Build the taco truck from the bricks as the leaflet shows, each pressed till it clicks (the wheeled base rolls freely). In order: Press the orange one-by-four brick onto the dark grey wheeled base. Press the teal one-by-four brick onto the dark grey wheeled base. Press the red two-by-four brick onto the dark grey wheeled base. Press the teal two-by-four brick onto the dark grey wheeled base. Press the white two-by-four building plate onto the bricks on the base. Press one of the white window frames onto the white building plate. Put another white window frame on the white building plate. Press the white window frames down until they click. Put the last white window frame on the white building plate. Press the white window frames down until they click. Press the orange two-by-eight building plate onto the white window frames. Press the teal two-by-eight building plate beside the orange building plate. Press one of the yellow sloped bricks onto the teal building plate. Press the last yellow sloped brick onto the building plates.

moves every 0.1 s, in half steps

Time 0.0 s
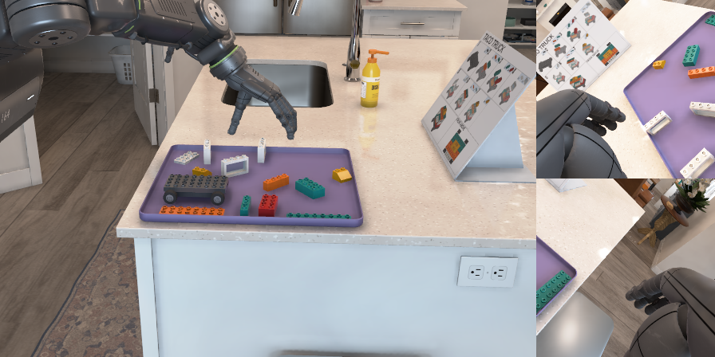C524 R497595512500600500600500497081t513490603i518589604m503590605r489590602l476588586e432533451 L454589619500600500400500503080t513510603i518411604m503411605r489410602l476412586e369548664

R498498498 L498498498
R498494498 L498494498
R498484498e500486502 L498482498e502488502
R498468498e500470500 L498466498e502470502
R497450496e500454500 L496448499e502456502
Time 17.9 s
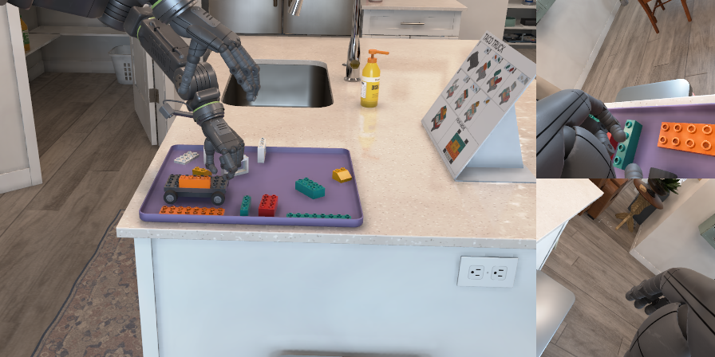C524 R483565471500600500599500486081t513490603i518589604m503590605r489590602l476588586e410504418 L478633549499600500429499570013t514479591i515442591m505464562r491466555l482466549e416559617

L560506471499408496500
L553516474499414496500
L543524479500422498500
L530530485502434498500
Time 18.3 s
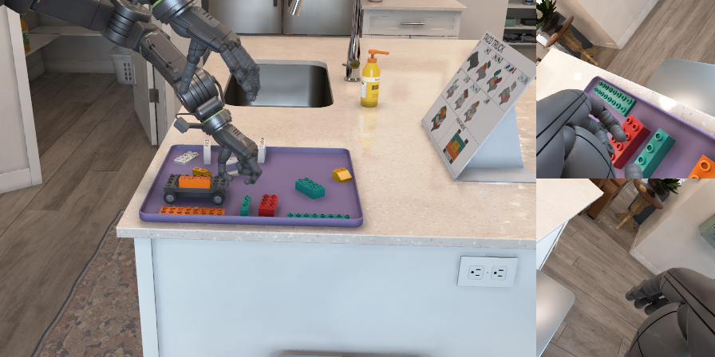C524 R483565471500600500599500486081t513490603i518589604m503590605r489590602l476588586e410504418 L487635545500600499405500531013t514479591i515442591m505464562r491466555l482467550e420567610

L519534491502448498500
L509526495502466498500
hold
hold
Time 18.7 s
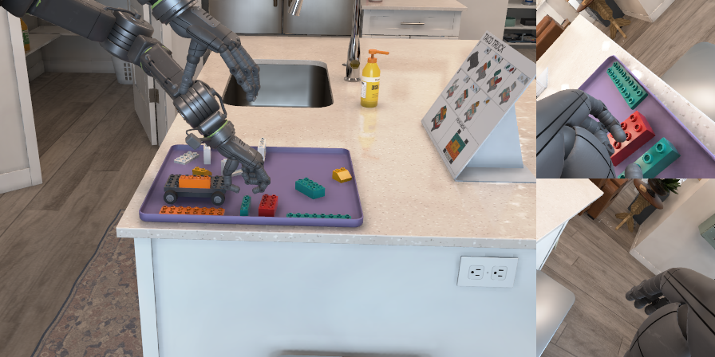C524 R483565471500600500599500486081t513490603i518589604m503590605r489590602l476588586e410504418 L490639544500600500400500508013t514479591i515442591m505464562r491466555l482467550e421573604

hold
hold
hold
hold
L496514501
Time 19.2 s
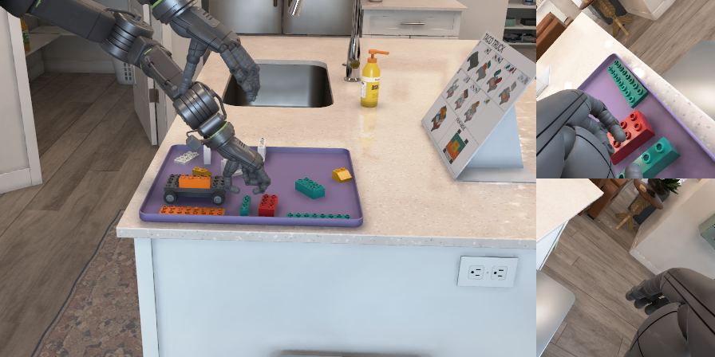C524 R483565471500600500599500486081t513490603i518589604m503590605r489590602l476588586e410504418 L490639544501600500400501507013t514479591i515442591m505464562r491466555l482467550e421573604

L496528503
L496534503
L496530503t500497500i500503500
L498522500t500495500i500505500
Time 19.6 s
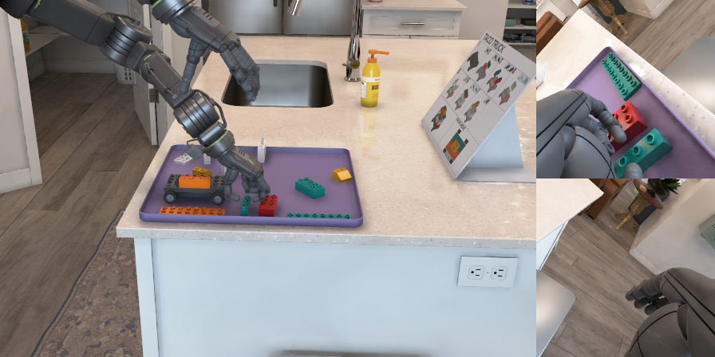C524 R483565471500600500599500486081t513490603i518589604m503590605r489590602l476588586e410504418 L490644544501600500400501507011t514478591i515444591m505464562r491466555l482467550e421575602

L498514498
Li500505500
Li500505500
L498500500t500498499
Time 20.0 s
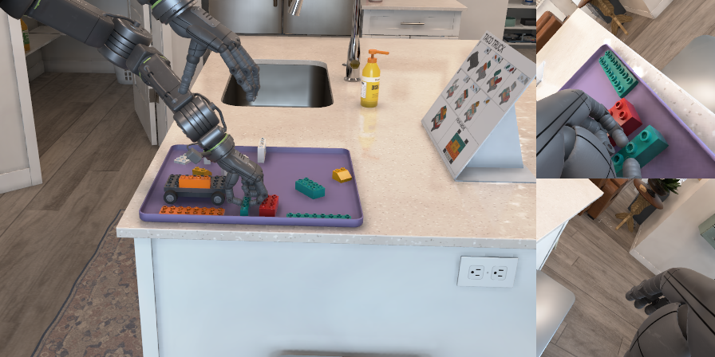C524 R483565471500600500599500486081t513490603i518589604m503590605r489590602l476588586e410504418 L490646544501600500400501507005t514474591i515449592m505464562r491466555l482467550e421576602

Lt500502500i500501500
Lt500499499i500502499r500500499
Lt501496498i501504497m500500498r500500498l501499498
Lt501494497i501506497m500500497r500500497
hold
Lt501493497i501507497m500500497r500500498l501500498
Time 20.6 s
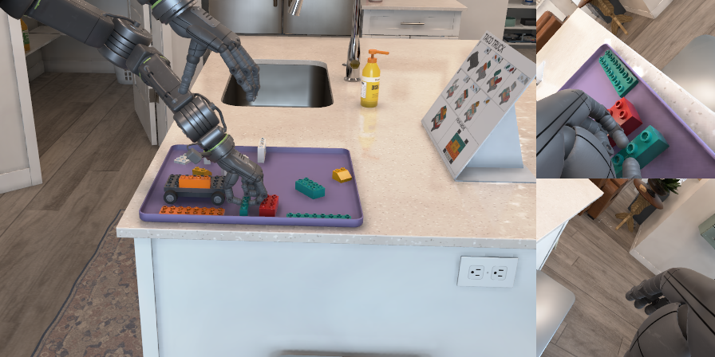C524 R483565471500600500599500486081t513490603i518589604m503590605r489590602l476588586e410504418 L490646544501600500400501507005t515474590i515450591m506464559r491466553l482467548e421576602

Lm500500497r500500498
Lr500500498l500500498
Lm500500497r500500498l500500498
hold
L498496498m500500497r500499498l500500498
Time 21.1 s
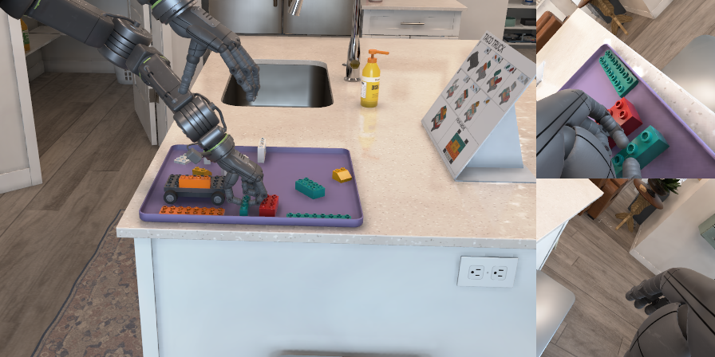C524 R483565471500600500599500486081t513490603i518589604m503590605r489590602l476588586e410504418 L490646544501600500400501507005t515474590i515450591m506464555r492466550l482467545e421576602

L498494498
L498490498e506490499
L496484501m500499499r500499498l500499499
L494468503500510500500
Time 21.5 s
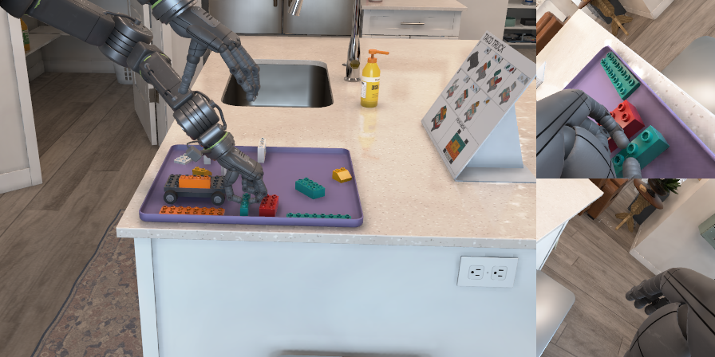C524 R483565471500600500599500486081t513490603i518589604m503590605r489590602l476588586e410504418 L490644544501600500400501508005t515474590i515450591m506463553r492465548l482466544e421575602

L489454506500524500500
L482442513500540500500
L473436522500554502500
L461438534500568502500
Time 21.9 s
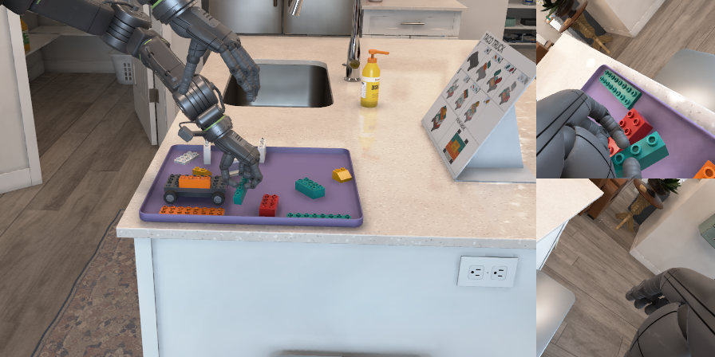C524 R483565471500600500599500486081t513490603i518589604m503590605r489590602l476588586e410504418 L487637546501600501403500525005t515474590i515450591m506463553r492465547l482466543e420569608

L450442542500578502500
L441452550500584502500
L437462554498588500500
L436472556498588500500
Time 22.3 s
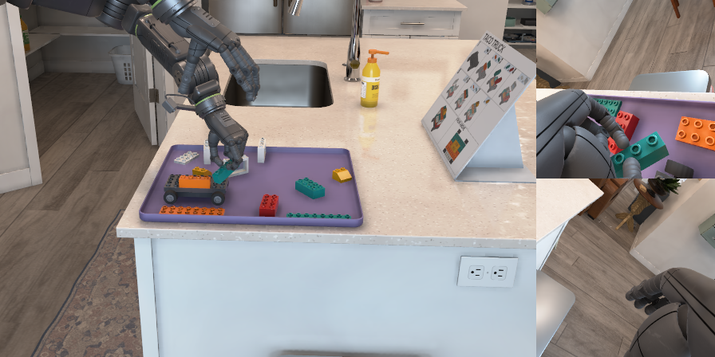C524 R483565471500600500599500486081t513490603i518589604m503590605r489590602l476588586e410504418 L478629554499600502427498568005t515474590i515450591m506463553r492465547l482466543e414558619

L436482556498588500500
L437494554498588500500
L441502550498588500500
L448514540498584500500
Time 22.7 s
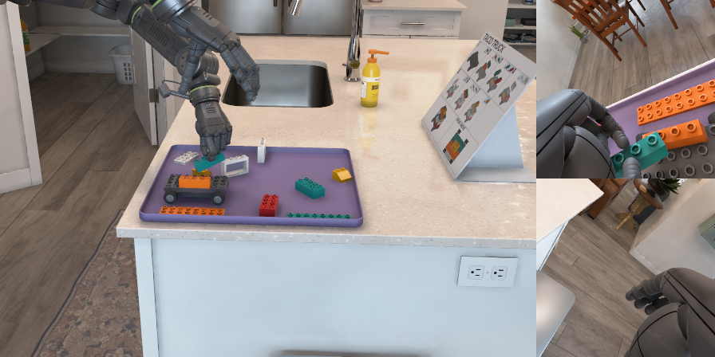C524 R483565471500600500599500486081t513490603i518589604m503590605r489590602l476588586e410504418 L469628562500600502460498592005t515474590i515450591m506463553r492465547l482466543e409553625

L457522535498576500500
L467532523498562500500
L478534515498550500500
L485526508498532500500
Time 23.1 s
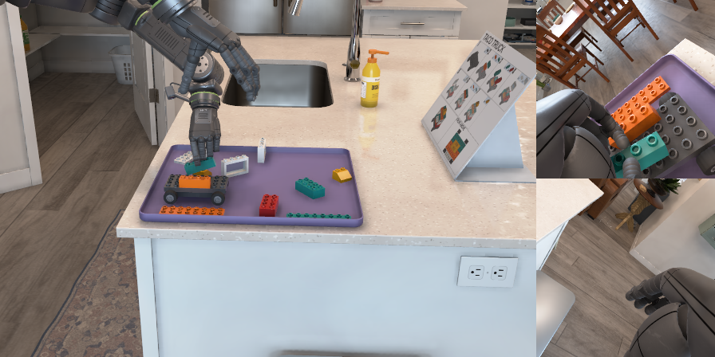C524 R483565471500600500599500486081t513490603i518589604m503590605r489590602l476588586e410504418 L464633567501600501499499600005t515474590i515450591m506463553r492465547l482466543e408556624

hold
hold
L496500499
hold
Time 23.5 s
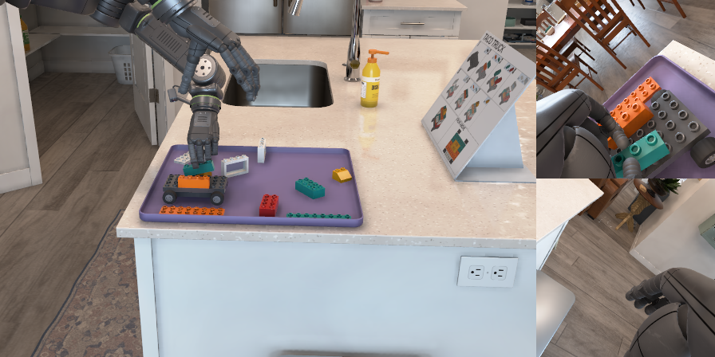C524 R483565471500600500599500486081t513490603i518589604m503590605r489590602l476588586e410504418 L463634568501600500504500600005t515474590i515450591m506463553r492465547l482466543e409557623

hold
hold
L498500500502500514500e520500487
L498500500502502528500
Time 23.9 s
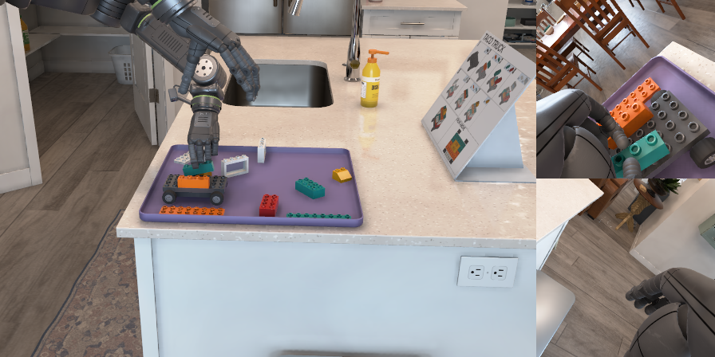C524 R483565471500600500599500486081t513490603i518589604m503590605r489590602l476588586e410504418 L463635568497600501504500600005t515474590i515450591m506463553r492465547l482466543e410557623

L500500500504502538500
L500498498502502540500
L500502498502500528500
L498508498500500516500
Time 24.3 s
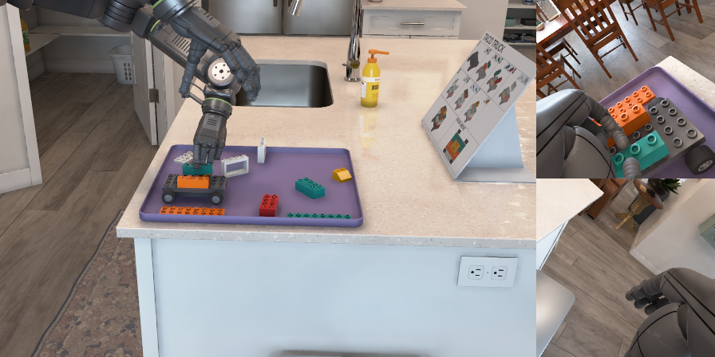C524 R483565471500600500599500486081t513490603i518589604m503590605r489590602l476588586e410504418 L463635568478598502505499600005t515474590i515450591m506463553r492465547l482466543e416559618

hold
L498506498
L498504498t500493498m500499500r500499499l500499499
L498504498
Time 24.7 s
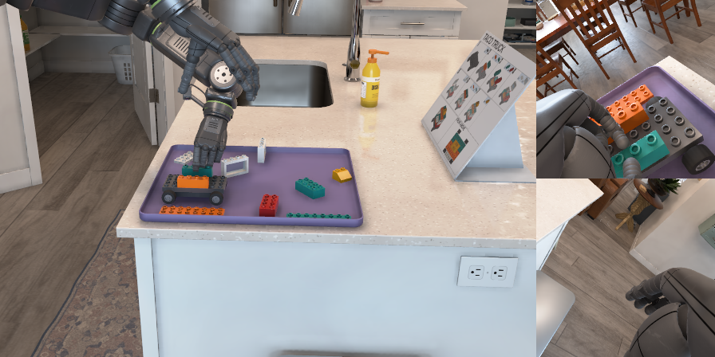C524 R483565471500600500599500486081t513490603i518589604m503590605r489590602l476588586e410504418 L463636568477597501505500600005t515474591i515451591m506462553r492464547l481465543e417560617

L498504498
L498504498
hold
L498504500
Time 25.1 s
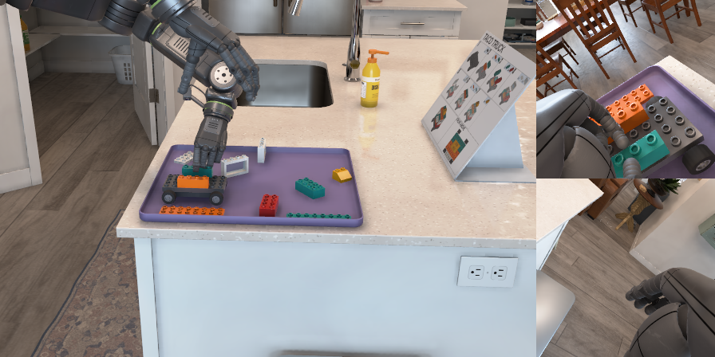C524 R482565471500600500599500486081t513490603i518589604m503590605r489590602l476588586e410504418 L463636568477597502505500600006t515474591i515451591m506462553r492464547l481465542e417560617

hold
hold
hold
hold
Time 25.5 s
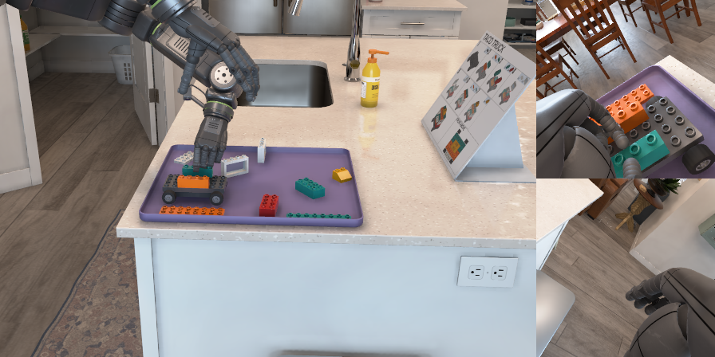C524 R482565471500600500599500486081t513490603i518589604m503590605r489590602l476588586e410504418 L463636568477597502505500600006t515474591i515451591m506462553r492464547l481465542e417560616

L496498501
L496494499
L496492499502498498500
L494492499501498496500
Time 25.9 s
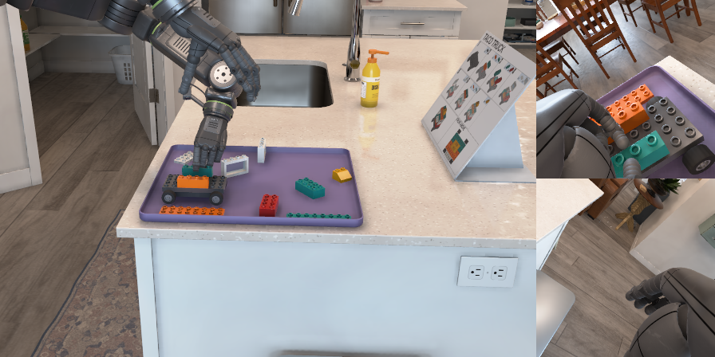C524 R483565471500600500599500486081t513490603i518589604m503590605r489590602l476588586e410504418 L463636568477597502504499600005t515475591i515451591m506462553r492464547l481465542e416560617

L494496499
L494502499
L496504499
L498504498
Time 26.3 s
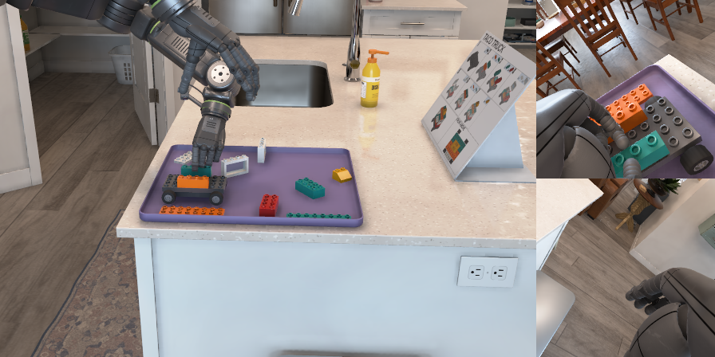C524 R483565471500600500599500486081t513490603i518589604m503590605r489590602l476588586e410504418 L462636568478598502504499600005t514475591i515451591m506462553r492464547l481465542e416560618

L498504498
L498504498
L498504498
hold
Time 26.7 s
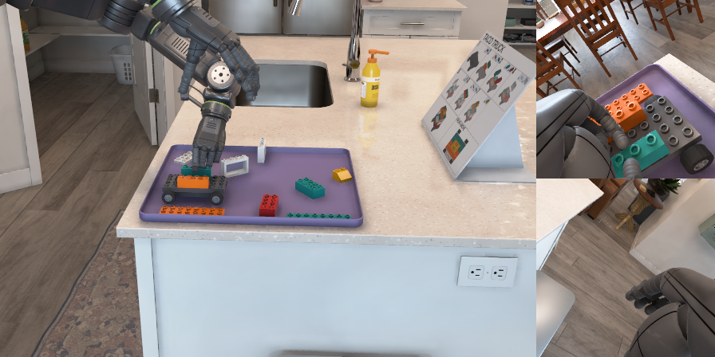C524 R482565471500600500599500486081t513490603i518589604m503590605r489590602l476588586e410504418 L462637568478598502504499600006t515475591i515451591m506462553r492464547l481465542e416560618

hold
hold
L498508498t501489495i502510495r500500501l501500501
L498514498t501484492i503514492
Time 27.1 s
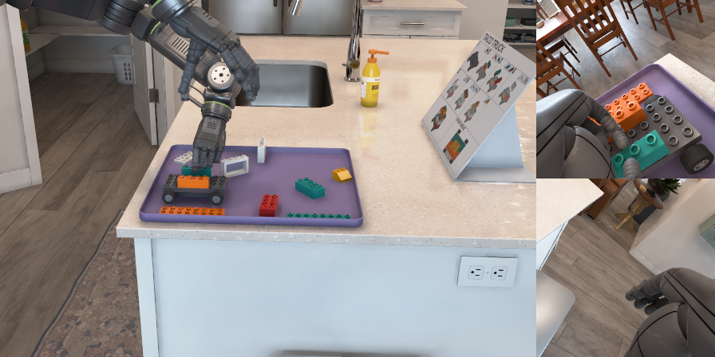C524 R483565471500600500599500486081t513490603i518589604m503590605r489590602l476588586e410504418 L462637568478598502504499600006t515475591i515451591m506462553r492464547l481465542e416560617

L496518501t501484491i503514491
L496520501t501483491
L496518501t501484492r500500499
hold
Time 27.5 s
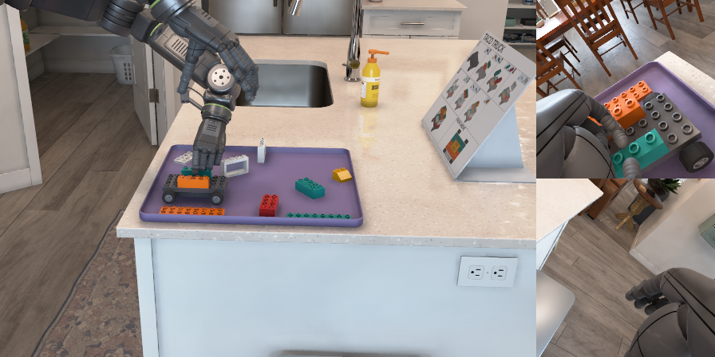C524 R482565471500600500599500486081t513490603i518589604m503590605r489590602l476588586e410504418 L462638568479598502504499600006t515475590i516451591m506462553r492464547l482465543e416561617

hold
hold
hold
hold
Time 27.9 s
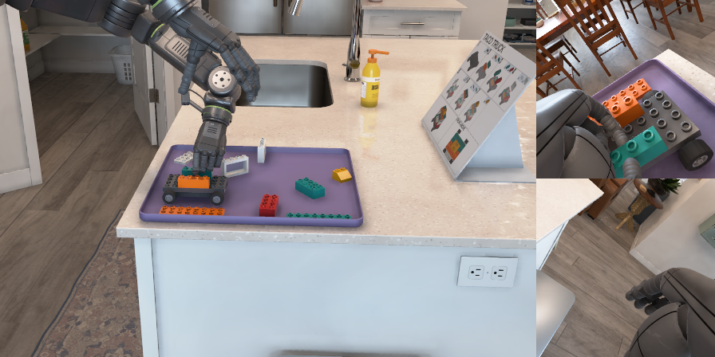C524 R483565471500600500599500486081t513490603i518589604m503590605r489590602l476588586e410504418 L463639568478598502504499600006t515475590i516451591m506462553r492464547l482465543e416561616

hold
hold
hold
L496502501
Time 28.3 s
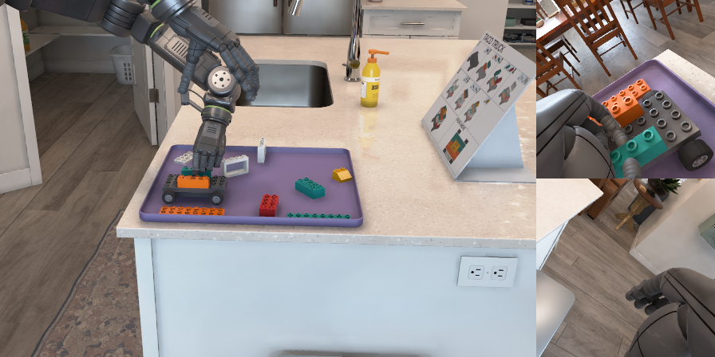C524 R482565471500600500599500486081t513490603i518589604m503590605r489590602l476588586e410504418 L462639568478598502504499600006t515475590i516451591m506462553r492464547l482465543e416561617

L496500501t501488495i502511494
Lt500496498i500504498
Lt500501500i499500500
Lt499502500i499499500
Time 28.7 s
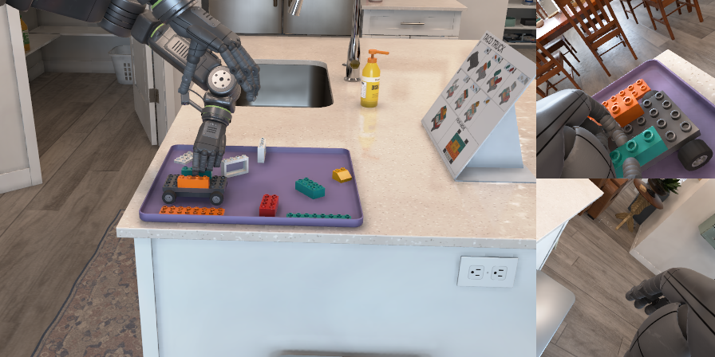C524 R483565471500600500599500486081t513490603i518589604m503590605r489590602l476588586e410504418 L462639568478598502504499600006t515475590i515450591m506462553r492464547l482465543e416561617

L498500498t500503500i500498500
Lt500503500i500497500
L498498498t500502500
Lt500500501i500497500m500501502r500500501l500500501
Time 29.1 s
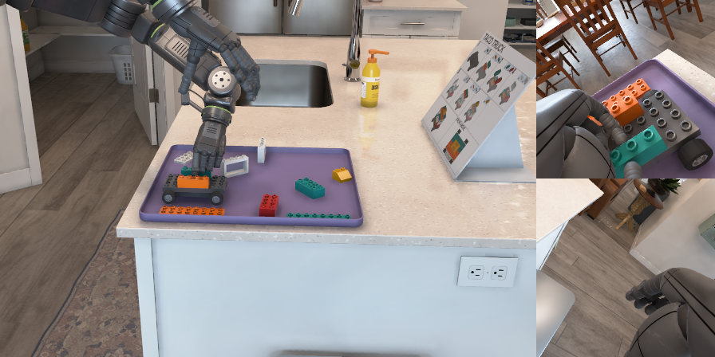C524 R483565471500600500599500486081t513490603i518589604m503590605r489590602l476588586e410504418 L462639568478598502504499600011t515478590i515447591m506462553r492464547l482465543e416561617

Lt500499500m500501505r500501503l500502502
L498492498m500502506l501503503
L498486498500498500500t500499500i499499501m500501506r500502505l500501503
L501476496500488498500m500500505r500500503l500500502
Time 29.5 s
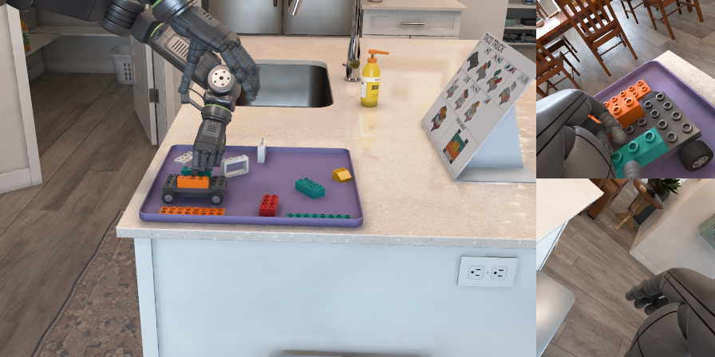C524 R483565471500600500599500486081t513490603i518589604m503590605r489590602l476588586e410504418 L462638568478598502503499600010t515477590i515445592m506464560r492466551l482467546e416561617

L507470493499476496500t499503500i499496500r500500503l500500502
L518468487501460494500t499508501i499491500r500500503
L531470479501450492500t499510500i499490499r500500502e490478516
L550478468500436490500i499492500r500500502l500500501
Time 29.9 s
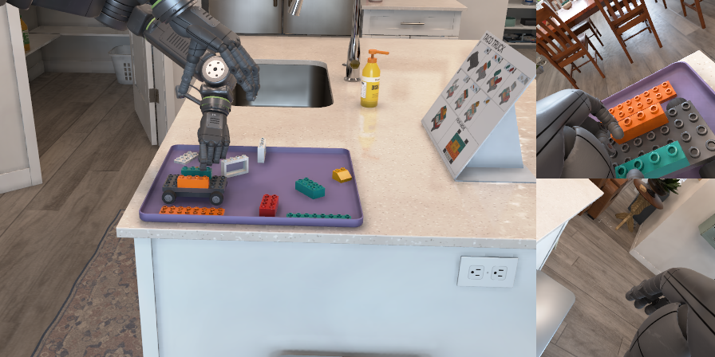C524 R483565471500600500599500486081t513490603i518589604m503590605r489590602l476588586e410504418 L466634566481598498482498598023t514485591i513436591m506463562r492466554l482467548e413558620

L566488457502426488500r500500501l500500501
L580498451504418487500l500500501
L587504446506416487500l500500501
L589510444506414487500l500500501
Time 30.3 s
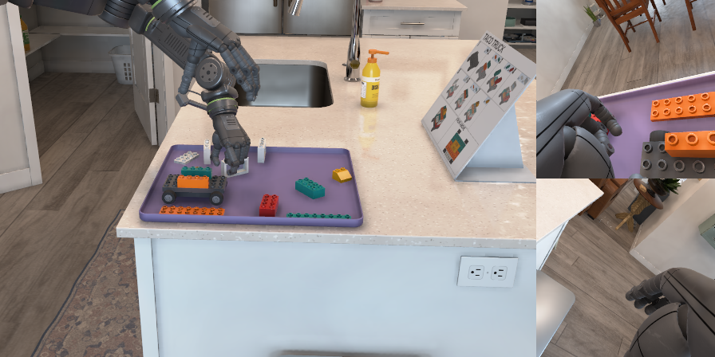C524 R483565471500600500599500486081t513490603i518589604m503590605r489590602l476588586e410504418 L479634559489599495442497581026t514487591i513434592m506463562r492466555l482467549e416557619

L588514440506416487500
L588516440506416487500
L586518440508418487500
L577516448508422489500e541542427
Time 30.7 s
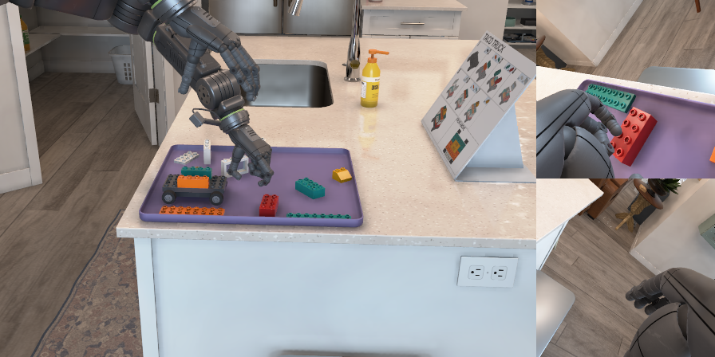C524 R483565471500600500599500486081t513490603i518589604m503590605r489590602l476588586e410504418 L491637551494600496415497553026t514487590i513434592m506463562r492466555l482467550e424558610

L564514458508428489500e535544428
L546510471509438491500
L530508481507450493500
L515504490505468495500
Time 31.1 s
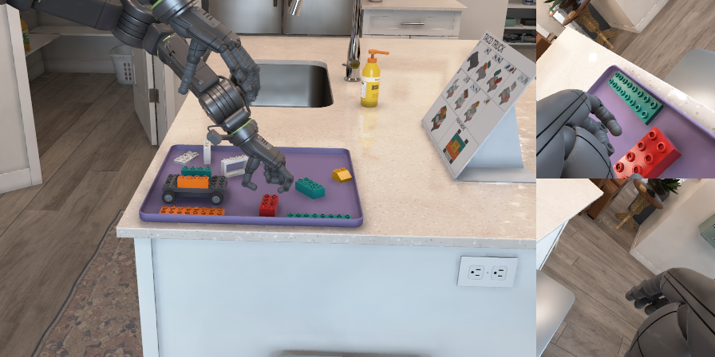C524 R483565471500600500599500486081t513490603i518589604m503590605r489590602l476588586e410504418 L500639546500600499402500518026t514487590i513434592m506463562r492466555l482467550e428564601

hold
hold
hold
L498498500
hold
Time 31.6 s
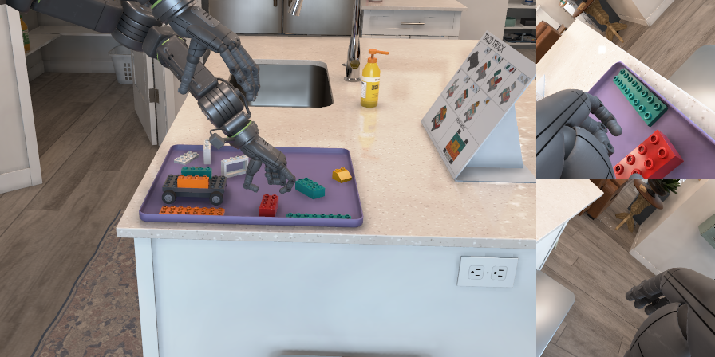C524 R483565471500600500599500486081t513490603i518589604m503590605r489590602l476588586e410504418 L501639545501600500401500513026t514487590i513434592m506463562r492466555l482467550e429565599

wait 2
L498514500500498500500
L498530502
L498538502
L498538502
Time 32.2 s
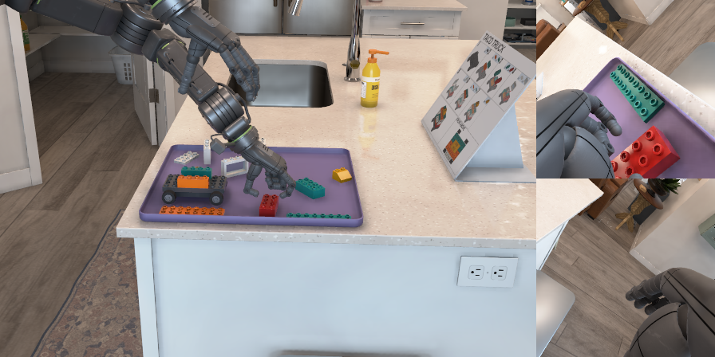C524 R483565471500600500599500486081t513490603i518589604m503590605r489590602l476588586e410504418 L501643546500600500401500513026t514487590i513434592m506463562r492466555l482467550e429567598

L498530500
L498522500
hold
L498506500
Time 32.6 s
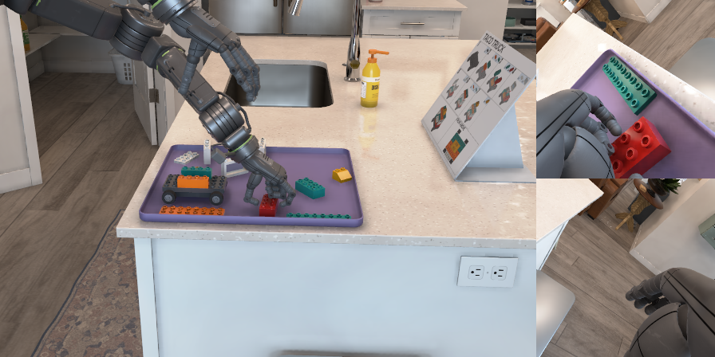C524 R483565471500600500599500486081t513490603i518589604m503590605r489590602l476588586e410504418 L501647546500600500401500512026t514487590i513434592m506463562r492466555l482467550e428570596

hold
Lt500497500i500503500
Lt500495500i501505500
hold
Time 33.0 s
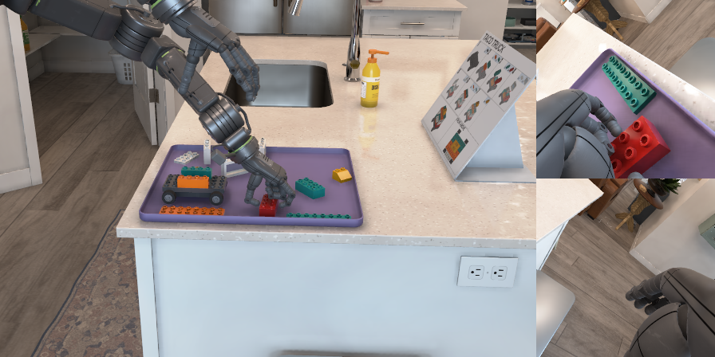C524 R483565471500600500599500486081t513490603i518589604m503590605r489590602l476588586e410504418 L501647546500600500401500512024t514486590i513435592m506463562r492466555l482467550e428570596

Li501505500
Li500505500
Lt500502500i500505500
Li500501500
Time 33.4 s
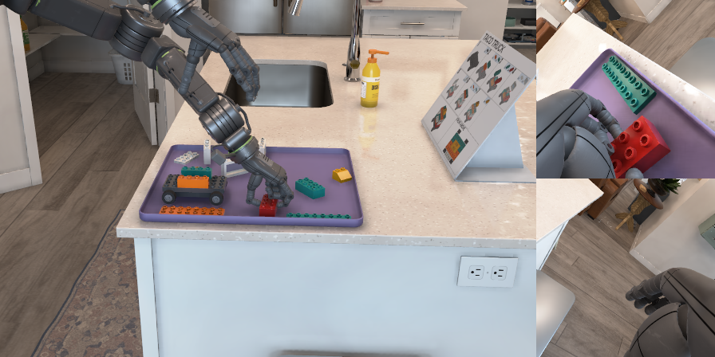C524 R483565471500600500599500486081t513490603i518589604m503590605r489590602l476588586e410504418 L501647546500600500401500512018t514483591i514441592m506463562r492466555l482467550e428570596

Lt500498499i501503498
Lt500494499i501506497m500500497r500500497l501500498
Lt500491498i501509496
Li501508497
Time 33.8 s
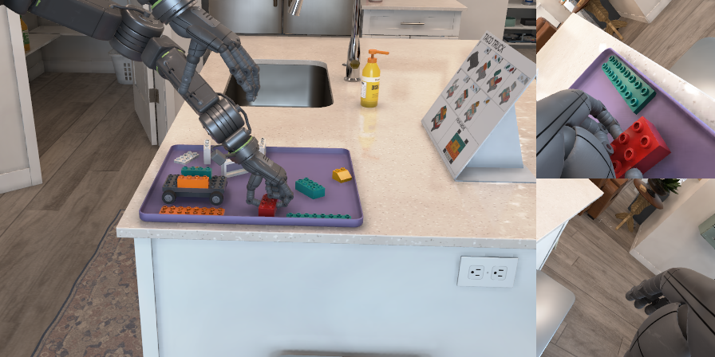C524 R483565471500600500599500486081t513490603i518589604m503590605r489590602l476588586e410504418 L501648546500600500401500512017t513482590i514442591m506463560r492466553l482467548e428570596

Lt501491498i502510497m500500497r500500498l501500498
Lr500500498
Lm500500497r500500498l500500498
Lm500500497r500500498l500500498
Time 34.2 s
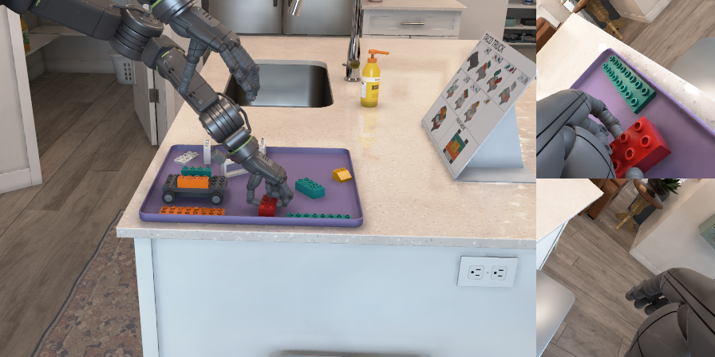C524 R483565471500600500599500486081t513490603i518589604m503590605r489590602l476588586e410504418 L501647546500600500401500512016t514482591i515442592m506463556r492466551l483467546e428570596

hold
Lm500500498r499500498l500500498
L498498498
L498494498
L496486501m500499499r500499499l500499499
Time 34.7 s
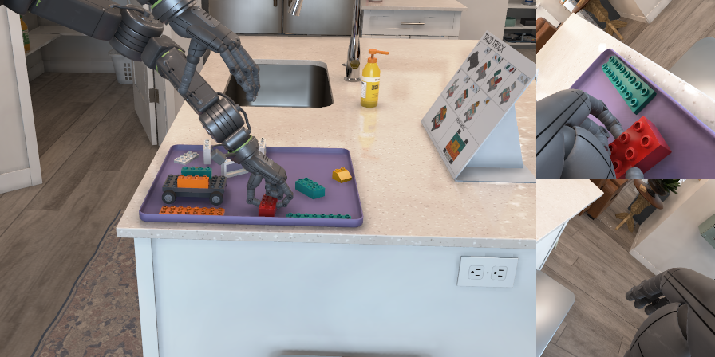C524 R483565471500600500599500486081t513490603i518589604m503590605r489590602l476588586e410504418 L501647546500600500401500512016t514482591i515442592m506463554r491466549l482467544e428570596

L483472509500498500500
L469458519500496500500
L444446533500494500500
L426440546500494500500t501491497r500499499l500499500e461462579
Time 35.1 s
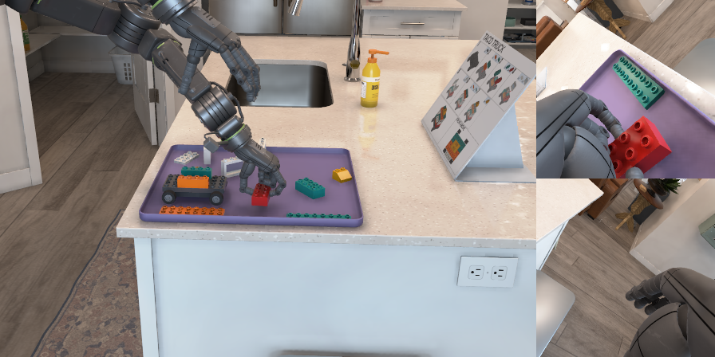C524 R483565471500600500599500486081t513490603i518589604m503590605r489590602l476588586e410504418 L496641549501600500401501510017t514482591i515442592m506462553r492465548l482466543e426567602

L411440554500494500500e452458584
L406448559500492500500
L407466557500492502500
L415486551500492502500
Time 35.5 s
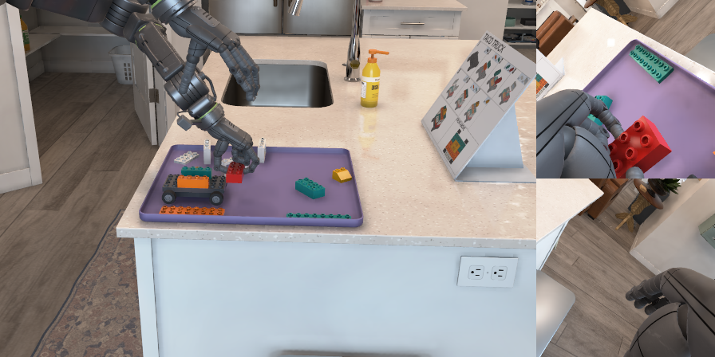C524 R483565471500600500599500486081t513490603i518589604m503590605r489590602l476588586e410504418 L482634558501600500400501506017t514481591i515442592m506462553r492464547l482465543e418561615

L435508538
L457522525
L476522514
L489514506
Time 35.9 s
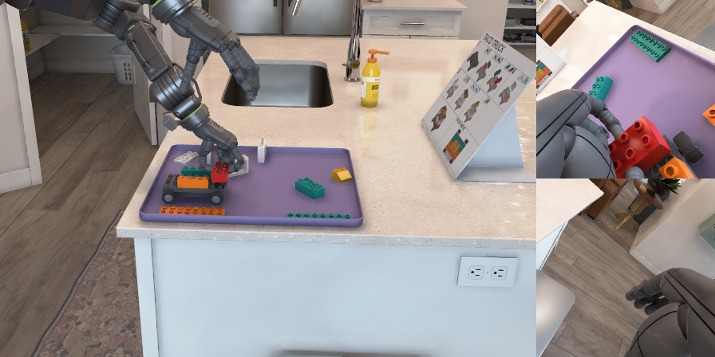C524 R483565471500600500599500486081t513490603i518589604m503590605r489590602l476588586e410504418 L476636562501600500400501504017t514481591i515442592m506462553r492464547l482465543e412561620

L494506501
hold
hold
hold
L493498497500498500500
